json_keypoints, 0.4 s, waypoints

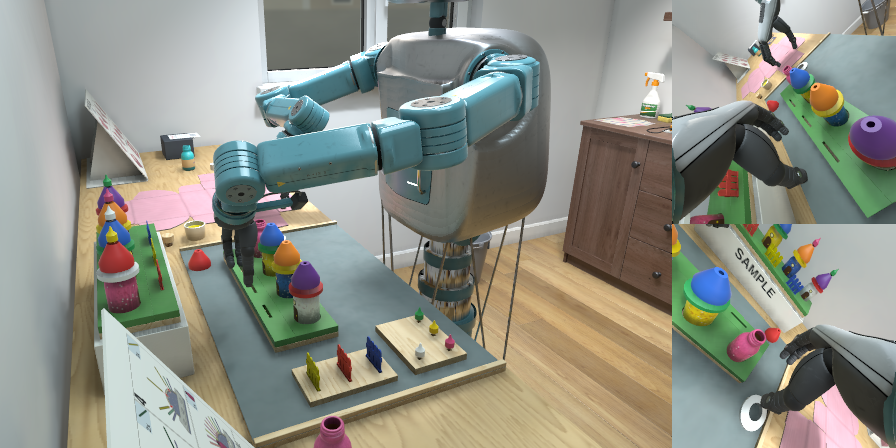R 458 -67 119, 1 -13 -99, 100 -1 1, 62, tips 15 8 124, 21 85 125, 4 85 126. L 587 228 125, 0 0 -100, 0 100 0, 60, tips 16 -9 125, 21 -84 126, 4 -84 126. Base. Camera 753 1012 520, -37 -85 -37, -92 40 -1
{"right": {"points": [457.3, -51.9, 237.9, 417.1, -66.9, 118.5, 499.3, -67.4, 119.2], "thumb": [14.9, 7.8, 124.3], "index": [21.0, 84.7, 125.1], "middle": [4.2, 85.3, 125.6]}, "left": {"points": [586.5, 228.0, 245.0, 587.1, 268.0, 125.0, 586.7, 187.8, 125.0], "thumb": [15.6, -9.0, 124.5], "index": [21.4, -84.2, 125.6], "middle": [4.2, -84.2, 125.6]}, "base": [0.0, 0.0, 0.000]}

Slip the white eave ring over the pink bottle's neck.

{"right": {"points": [432.1, -111.7, 191.3, 391.3, -112.4, 71.2, 473.7, -112.9, 71.5], "thumb": [14.8, 7.4, 124.2], "index": [20.9, 84.7, 125.1], "middle": [4.3, 85.5, 125.7]}, "left": {"points": [586.5, 228.0, 244.9, 587.0, 268.2, 124.9, 586.6, 187.9, 124.9], "thumb": [15.7, -8.7, 124.5], "index": [21.4, -84.4, 125.6], "middle": [4.2, -83.6, 125.6]}}
